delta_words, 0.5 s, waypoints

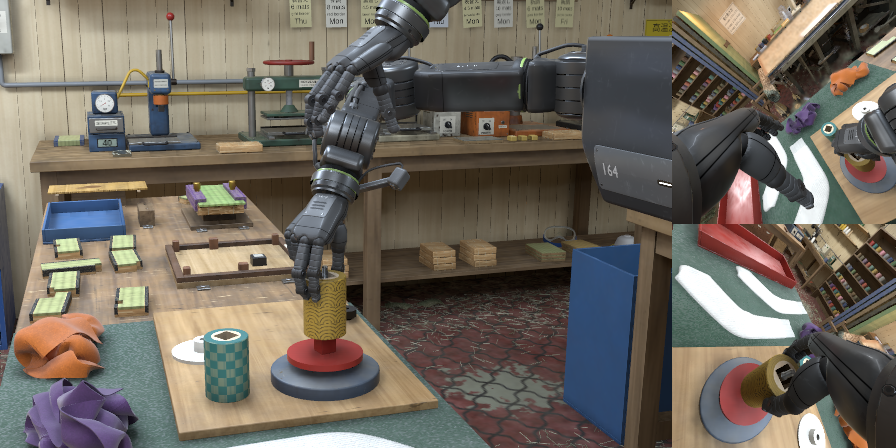R -16 319 1043, 1 100 2, -51 2 -86, 49, tips 13 7 105, 20 69 105, 5 69 105, -8 35 47, -18 35 43. L 20 108 980, 0 100 0, 95 0 32, 81, tips 13 10 103, 18 -89 104, 3 -90 105, -11 -90 102, -24 -88 86. Base. Camera 459, 0 22 97, 100 0 0

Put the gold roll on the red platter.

R down 25 close 8t500502500i500499500m500499500r500500500l500500500 L right 0 B500500500
